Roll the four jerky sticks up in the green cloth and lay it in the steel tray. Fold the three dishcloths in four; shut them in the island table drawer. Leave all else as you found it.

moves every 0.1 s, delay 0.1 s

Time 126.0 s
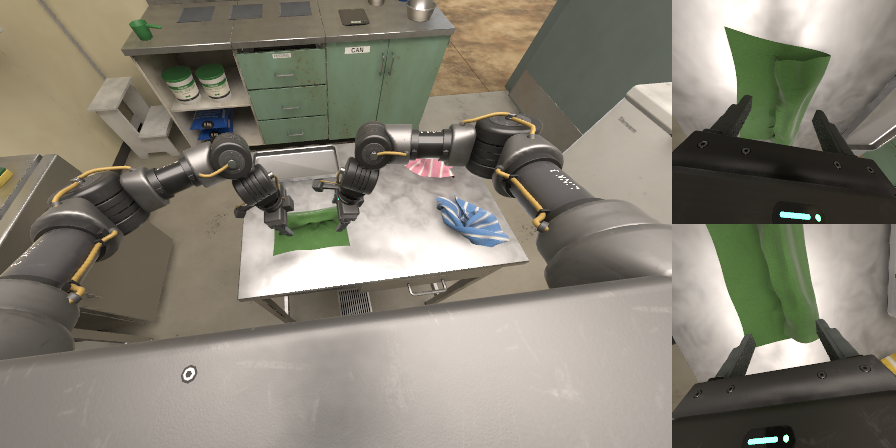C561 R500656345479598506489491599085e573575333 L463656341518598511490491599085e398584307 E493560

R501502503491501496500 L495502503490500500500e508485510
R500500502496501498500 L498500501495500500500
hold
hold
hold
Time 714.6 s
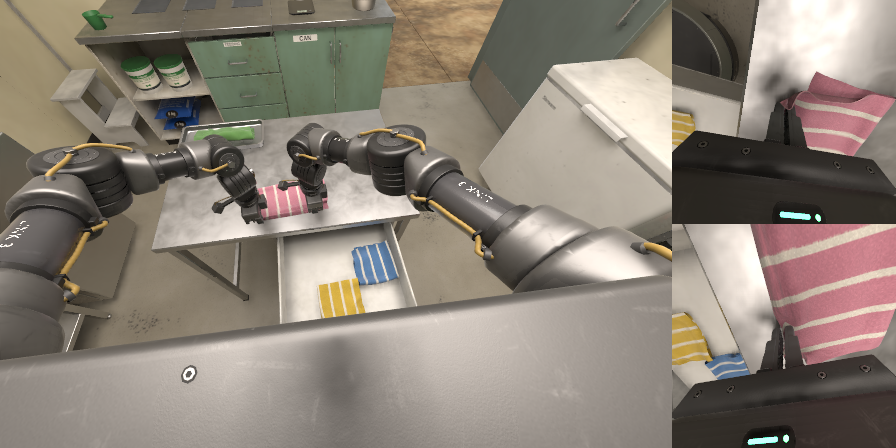C561 R481672361498600505478494597002e526578326 L435672350499600504477496597003e396575311 E493560

hold
R500504502 L499504502
hold
L499504502500500500500
hold
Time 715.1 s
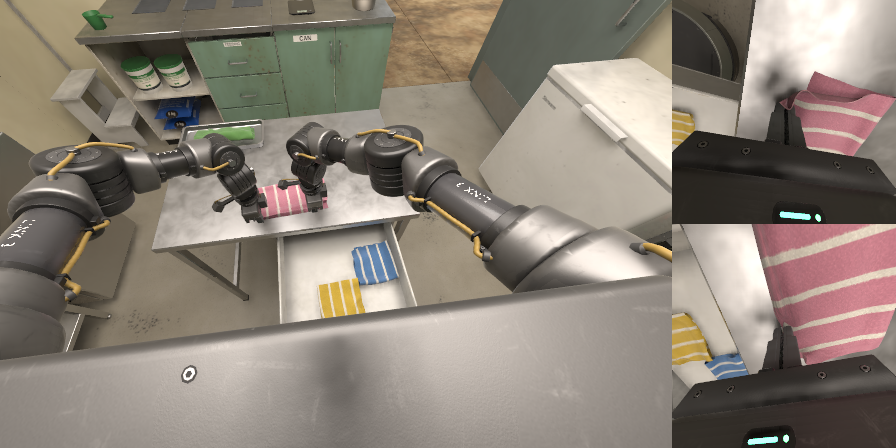C561 R481672361499600505478495598002e526578325 L435672351499600503477497597002e397575311 E493560

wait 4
R500497504501501501500 L498497504501500500500
R499491506502501502500 L497491507502501500500
R499486509502501503500 L498486509503501501500
R499484508502501503500 L498484509503501501500
R499482510502502503500 L498482510503501501500
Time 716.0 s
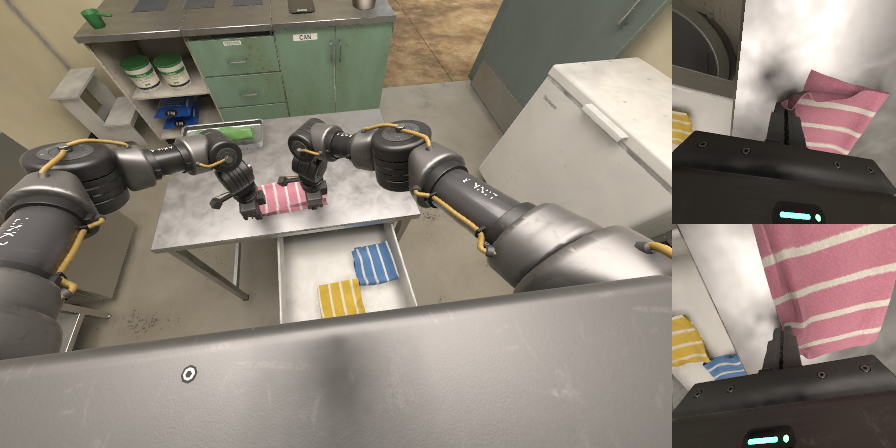C561 R480668363496600507480492598002e531575327 L435668352499600506478494597002e396572311 E493560

R497481511503501503500 L497482513503502501500
R497482514503501503500 L496482516503502501500
R497483516503501503500 L495482518504501501500
R496482518503501503500 L495482519504501501500
R496483517503501503500 L495483519504501501500
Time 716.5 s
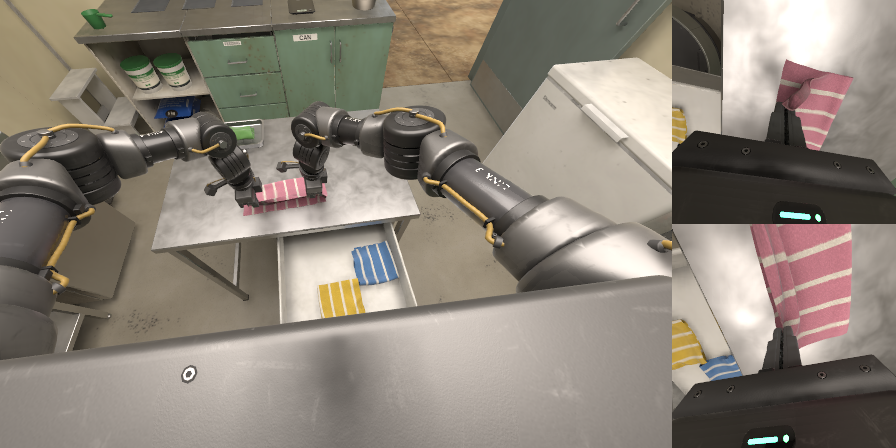C561 R479659370490599512482486598002e533570330 L433659360498599512480488597002e395566312 E493560

R496484517504501503500 L495484520504501501500
R496486517504501503500 L496487520504501501500
R496489518504501502500 L496488520504501501500
R496491518503501502500 L496490519504502501500
R496491517504501502500 L495491519504502501500
